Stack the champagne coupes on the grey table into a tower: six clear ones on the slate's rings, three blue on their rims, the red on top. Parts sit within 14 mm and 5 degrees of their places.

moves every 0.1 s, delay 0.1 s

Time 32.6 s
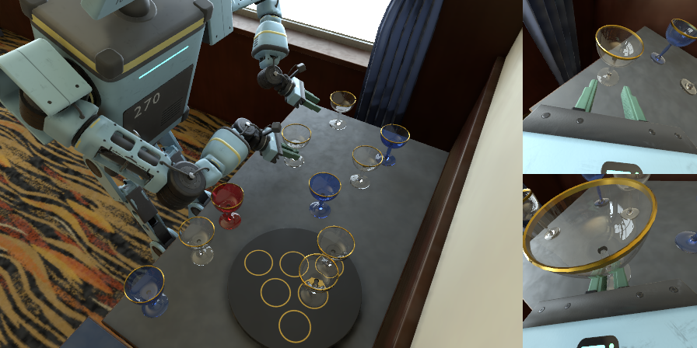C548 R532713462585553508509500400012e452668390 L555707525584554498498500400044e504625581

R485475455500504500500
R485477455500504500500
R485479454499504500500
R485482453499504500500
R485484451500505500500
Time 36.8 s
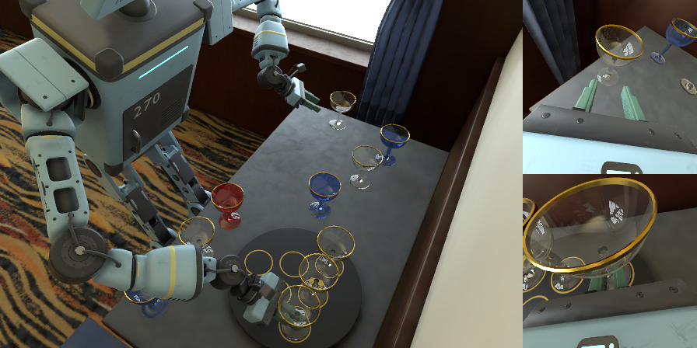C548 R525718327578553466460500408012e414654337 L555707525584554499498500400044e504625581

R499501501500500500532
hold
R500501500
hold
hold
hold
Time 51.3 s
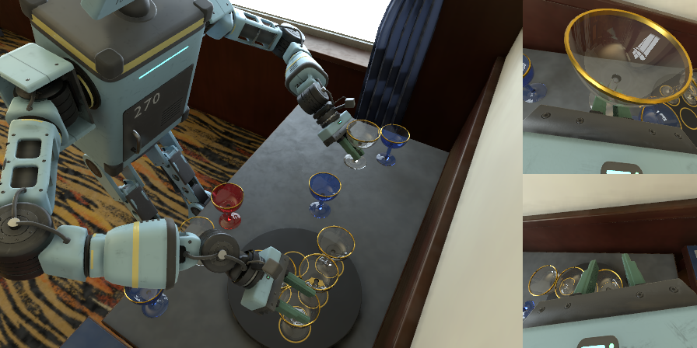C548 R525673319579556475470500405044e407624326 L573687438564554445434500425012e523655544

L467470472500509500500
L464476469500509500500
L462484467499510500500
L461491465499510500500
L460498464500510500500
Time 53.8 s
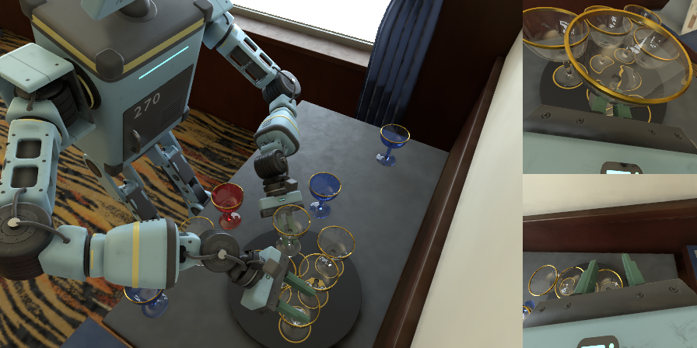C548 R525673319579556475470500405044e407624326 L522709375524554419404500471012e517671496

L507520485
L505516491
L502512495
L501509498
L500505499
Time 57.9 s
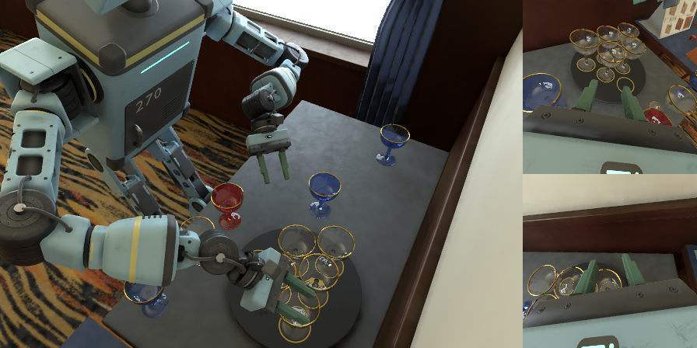C548 R525673319579556475470500405044e407623331 L513683409524553419404500472044e525663525

R500500488 L500500488 B493510500
R500500491 L500499490 B494508501
R500500493 L500500493 B496506501
R500500496
hold
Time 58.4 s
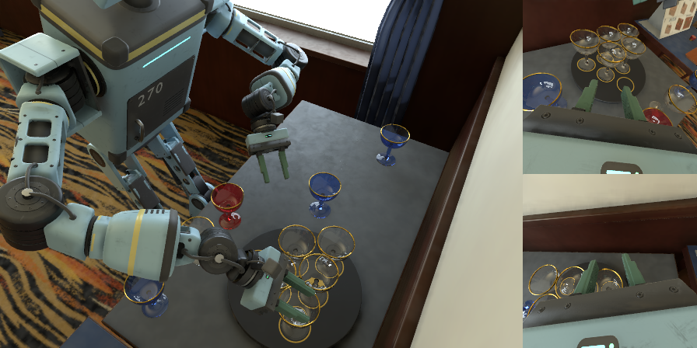C548 R525673319579556475470500405044e407621337 L513683410524553419404500471044e524664525

L500500499
hold
R500500500
hold
hold
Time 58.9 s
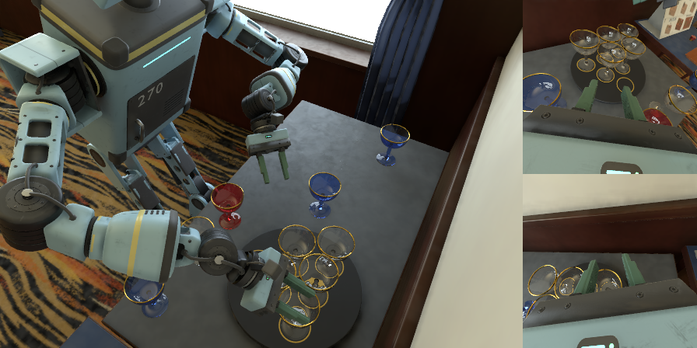C548 R525673319579556475470500405044e407621337 L513683409524553419404500471044e525664525

hold
R490501505500501499500
R479503512499502497500
R468504517498503495500
R461504522498503493500
R457504524498504492500
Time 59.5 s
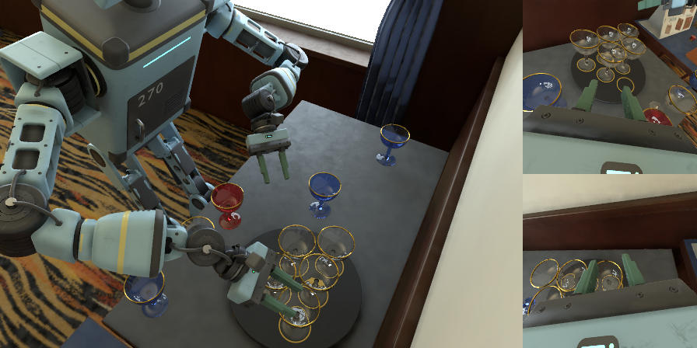C548 R517674323581552472468500405044e398626336 L513683409524553419404500471044e525664525

R456505524498504493500
R456505524497504493500
R454506525497503493500
R455506525498503494500
R455507525498503494500
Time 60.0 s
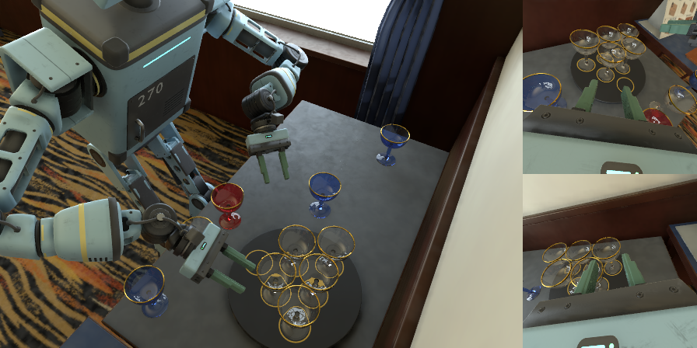C548 R492677336584540464461500408044e374633338 L513683409524553419404500471044e525664525

R456508525497503494500
R455509525497503495500
R455509525498503495500
R456510524498503495500
R456512525498503496500
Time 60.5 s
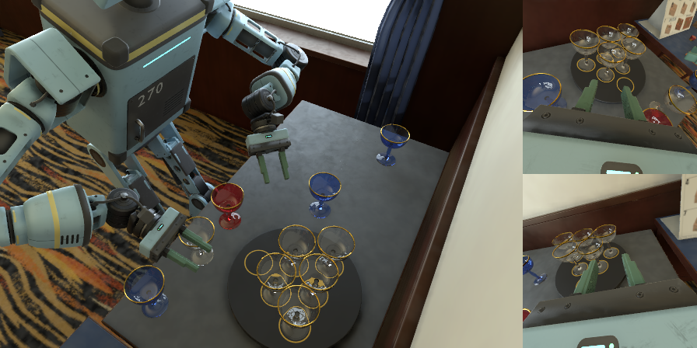C548 R467682350585530457455500411044e358633342 L513683409524553419404500471044e525664525

R457514525499503497500
R458517526
R460520526500502500500e496507504
R466524529501503502500
R474528531502502505500
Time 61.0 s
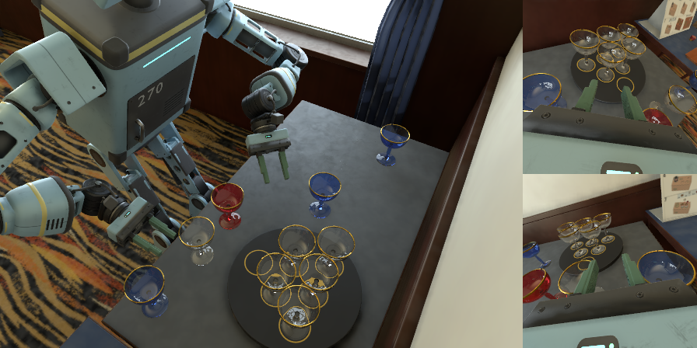C548 R443691365584526453451500413044e351634345 L513683409524553419404500471044e524664525

R489531533505502509500
R505531531507503512500
R519528528508503514500
R526522523508503514500e536534503
R525514517507502511500
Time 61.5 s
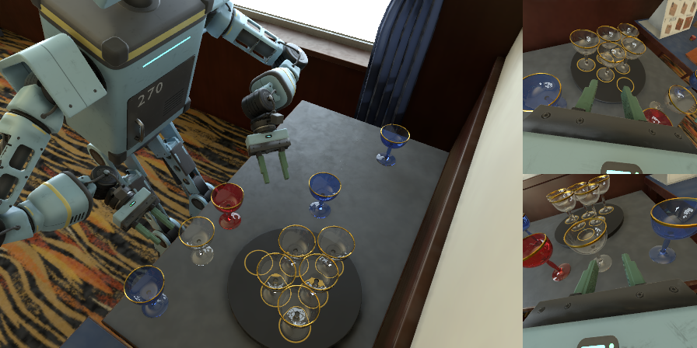C548 R441706381576544452447500415044e360652348 L513683409524553419404500471044e524664525

R519509511505501508500
R509505505503500504500
hold
hold
hold
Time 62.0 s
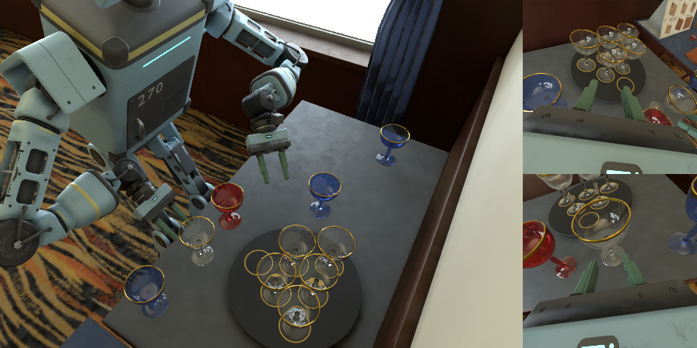C548 R449711386569557455445500417044e371660349 L513683409524553419404500471044e524664525

R506505496
R512512492
R516516489
R519518487
R519517487500500501500
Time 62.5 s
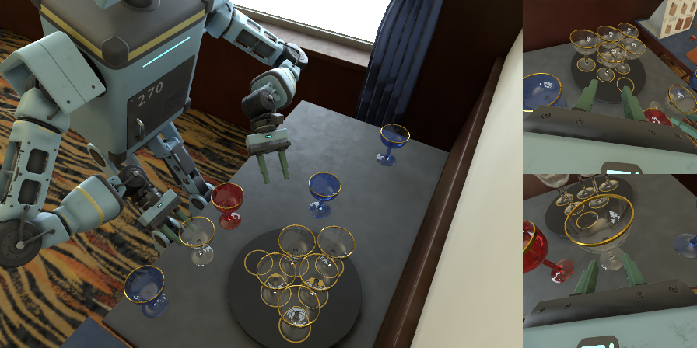C548 R453715383569557455445500417044e373660349 L513683409524553419404500471044e524664525

R517514489
R513511492
R509509494500500500464
R506505496
R503502498
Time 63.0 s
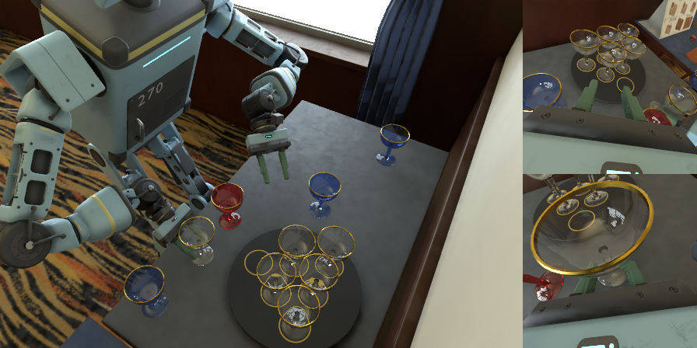C548 R461722378568557455445500417040e377662349 L513683409524553419404500471044e524664525

hold
hold
hold
hold
R502489499500499500500
R506478498500497500500
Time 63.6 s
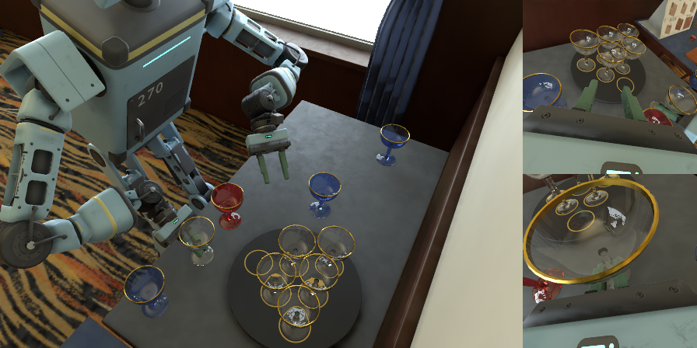C548 R462723377568557455445500417012e377662349 L513683409524553419404500471044e524664525

R517473495500492500500e502480488
R528474493500486500500e505476486
R535479492500483500500e506476487
R538484492500482500500
R539488493500482500500
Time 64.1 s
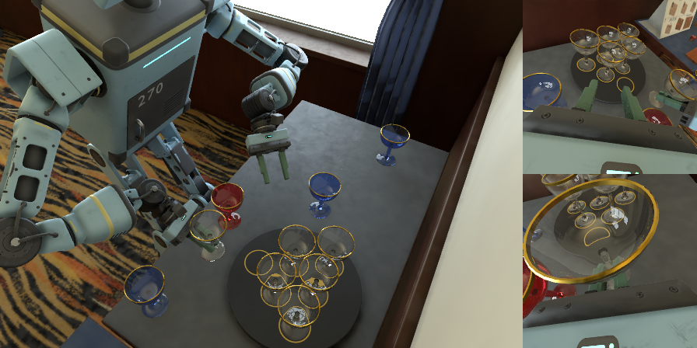C548 R473711374575557468461500408012e379652343 L513683409524553419404500471044e525664525

R537491495500483500500
R529493498500487499500
R520495499500491499500
R510498500
hold
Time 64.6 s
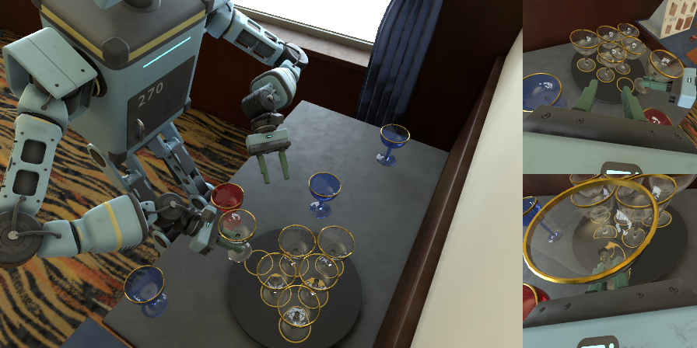C548 R490706372582557489487500401012e385646340 L513683409524553419404500471044e524664525

hold
hold
R508506499
R517512498
R521517498
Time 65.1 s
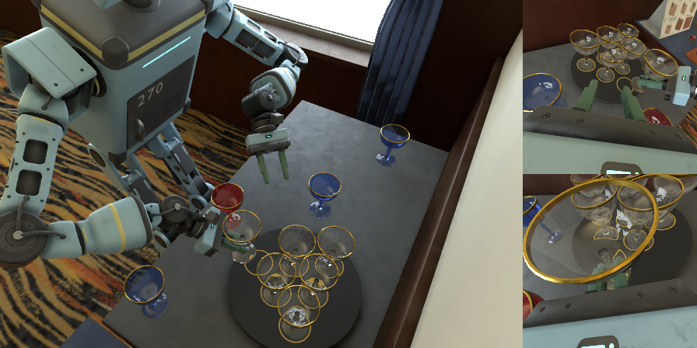C548 R492707372582557490488500401012e387646340 L513683409524553419404500471044e524664525

R521519497
R516518498
R510515499
R504512500
R502509500
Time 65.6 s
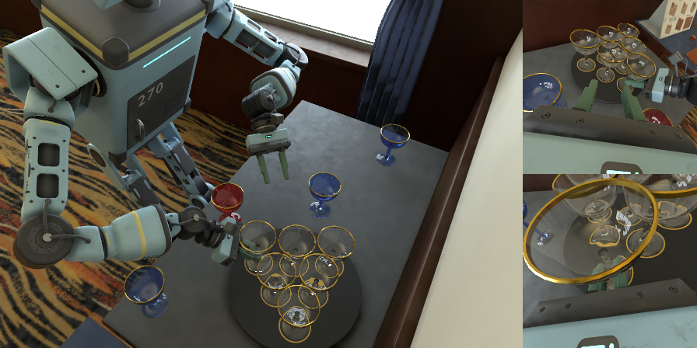C548 R502717371582557490488500401012e395653343 L513683409524553419404500471044e525664525

hold
hold
hold
R500501500500500500532
hold
hold
